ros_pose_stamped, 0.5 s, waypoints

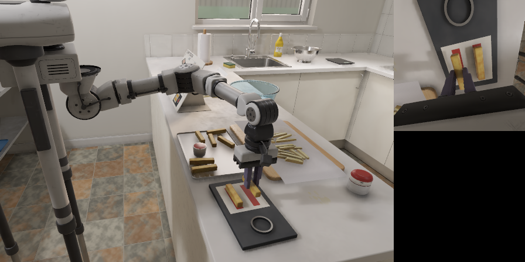R 640 -433 55, 0 0 -100, -99 13 0, 17. Base. Camera 218 -952 542, 38 81 -45, 91 -41 3
pose: {position: {x: 0.6400, y: -0.4332, z: 0.0546}, orientation: {x: -0.658, y: 0.753, z: 0.002, w: 0.002}}
gripper: {position: 0.0169}
base: {forward: 0.0000, left: 0.0000, turn_left: 0.000}

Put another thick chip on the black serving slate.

pose: {position: {x: 0.6391, y: -0.4335, z: 0.0369}, orientation: {x: -0.658, y: 0.753, z: -0.001, w: 0.002}}
gripper: {position: 0.0151}
